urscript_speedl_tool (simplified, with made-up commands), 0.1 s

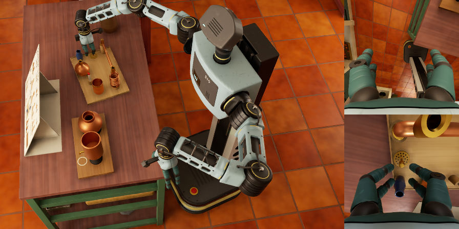R -376 1614 1394, 0 100 0, 40 0 -92, 30, tips 19 -23 131, 19 23 131, -19 23 131, -19 -23 131. L 28 1355 607, 0 100 0, -43 0 90, 112, tips 19 66 131, 19 -66 131, -19 -66 131, -19 66 131. Base. Camera 2445, 3 85 53, 100 -4 0

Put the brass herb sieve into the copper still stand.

right: speedl(in_tool([0.000, 0.000, 0.020, 0.00, 0.00, 0.00]), a=5)
right: rq_move(206)
right: set_thumb([0.000, 0.000, 0.000])
right: set_index([0.000, -0.023, -0.010])
right: set_middle([0.000, -0.023, -0.010])
right: set_ring([0.000, 0.023, -0.010])
left: speedl(in_tool([0.000, 0.000, 0.000, 0.00, 0.00, 0.00]), a=5)
left: rq_move(0)
left: set_thumb([0.000, 0.000, 0.000])
left: set_index([0.000, 0.000, 0.000])
left: set_middle([0.000, 0.000, 0.000])
left: set_ring([0.000, 0.000, 0.000])
set_base([0.000, 0.000, 0.00])
